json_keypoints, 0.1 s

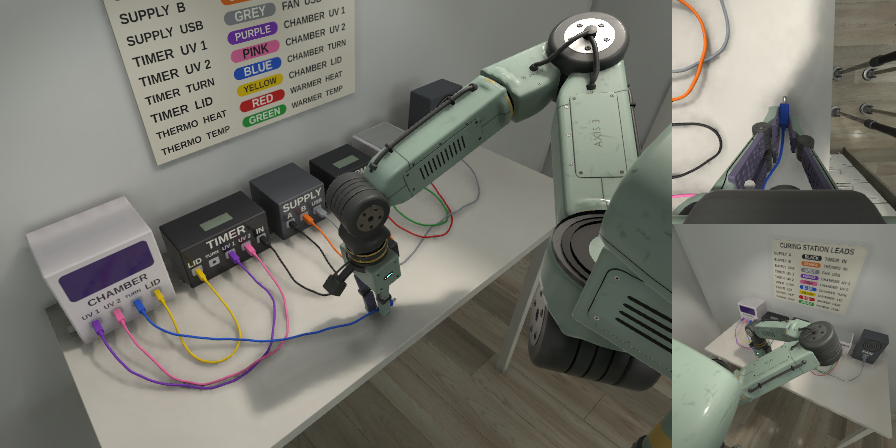R 527 15 36, -1 -21 -98, -100 4 0, 11. Base. Camera 156 394 647, 61 -48 -63, -63 -77 -3
{"arm": {"points": [528.1, 40.0, 153.8, 542.6, 14.4, 36.4, 511.9, 15.7, 36.3]}, "base": [0.0, 0.0, 0.000]}

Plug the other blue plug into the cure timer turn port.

{"arm": {"points": [547.4, 57.2, 184.3, 560.1, 33.4, 66.9, 540.2, 31.0, 67.0]}, "base": [0.1, 0.0, 0.000]}
